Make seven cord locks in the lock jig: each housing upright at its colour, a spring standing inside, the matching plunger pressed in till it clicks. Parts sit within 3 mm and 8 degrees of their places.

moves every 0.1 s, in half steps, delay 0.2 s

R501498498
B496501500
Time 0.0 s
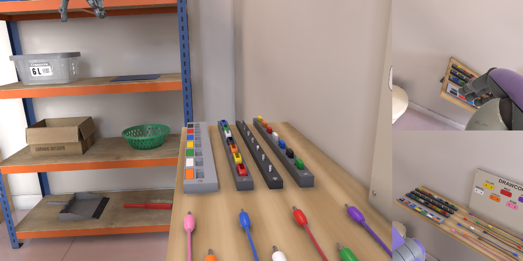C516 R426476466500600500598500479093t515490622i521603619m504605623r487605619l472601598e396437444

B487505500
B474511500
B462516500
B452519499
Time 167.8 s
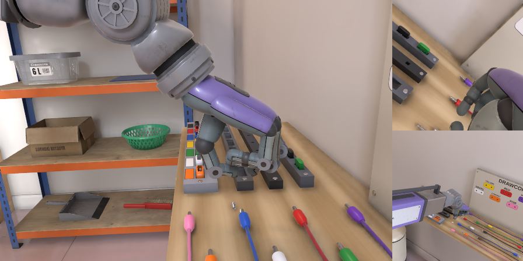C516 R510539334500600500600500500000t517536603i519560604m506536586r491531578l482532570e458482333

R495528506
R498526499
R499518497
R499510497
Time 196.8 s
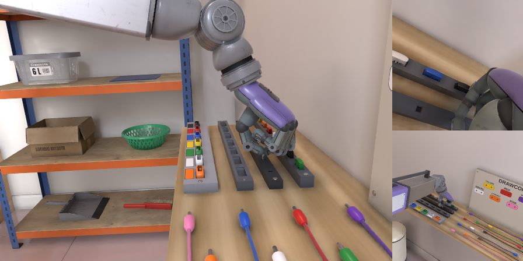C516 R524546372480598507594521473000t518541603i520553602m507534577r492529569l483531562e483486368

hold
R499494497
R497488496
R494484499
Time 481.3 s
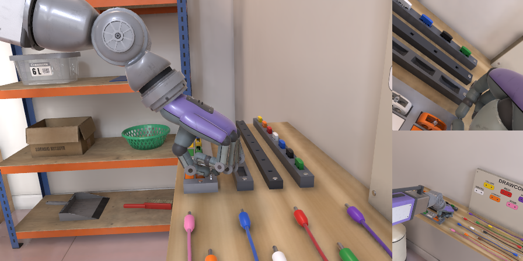C516 R502546353497600500600503493000t518538604i519555603m507535583r492530575l482532568e451487350

R498482499
R501474503
R503470511
R514474539
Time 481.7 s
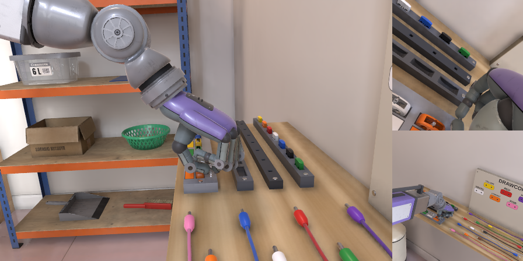C516 R502545353497600500600503493000t518538604i519555603m507535583r492530575l482532567e451486350

R523484568
R530494590
R533498596
R535498602
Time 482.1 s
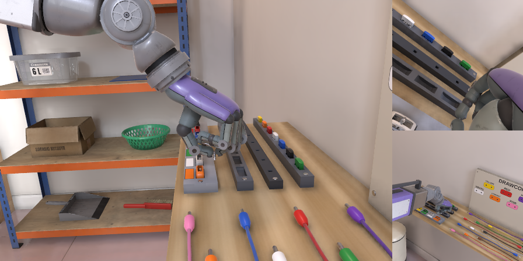C516 R504541360497600500600503492000t518538604i519555603m507535583r492530575l482532567e454483356

R535498602
R535498602
R533498601
R534498599
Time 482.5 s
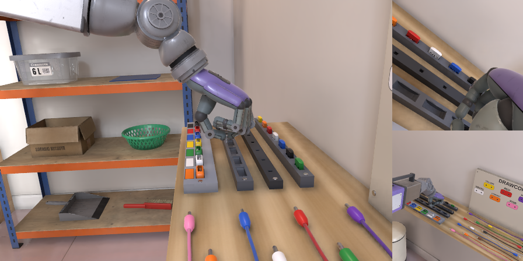C516 R511541380497600500600503492000t518538604i519555603m507535583r492530575l482532567e461483373

R533498601
R535498602
R534500599
R530512585
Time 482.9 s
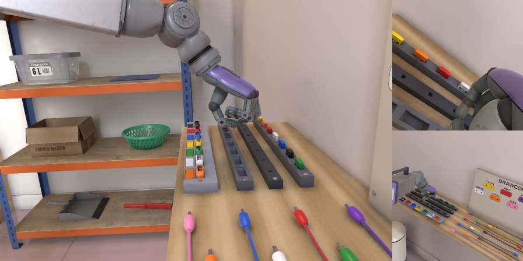C516 R518541400496600500600504492000t518538604i519555603m507535583r492530575l482532567e468484390

R522524566
R512520538
hold
hold
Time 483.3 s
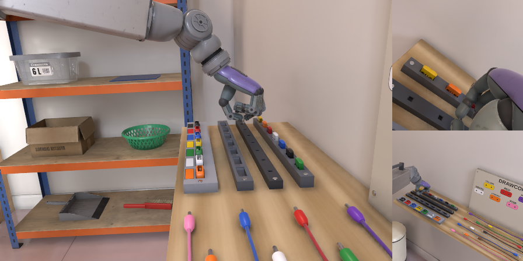C516 R524543418496600500600504492000t518538604i519555603m507535583r492530575l482532567e475486406

hold
hold
R498506499
R498512499
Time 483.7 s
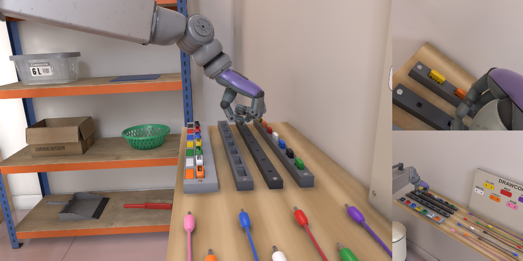C516 R524544420497600500600503493000t518538604i519555603m507535583r492530575l482532567e476487407

hold
hold
hold
R497502496
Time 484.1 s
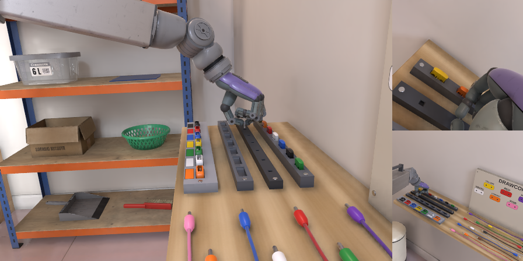C516 R524546420497600500600503493000t518538604i519555603m507535583r492530575l482532567e476489407

R497506496
R498508499
R498506499
Rt500501500i500499499
hold
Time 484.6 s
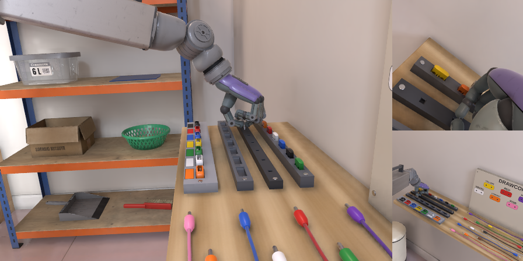C516 R524548419497600500600503493000t518538604i519555603m507535583r492530575l482532567e476490407

hold
hold
Rt500500499i500500501r500500501
Rt500499500i500501501r500500501
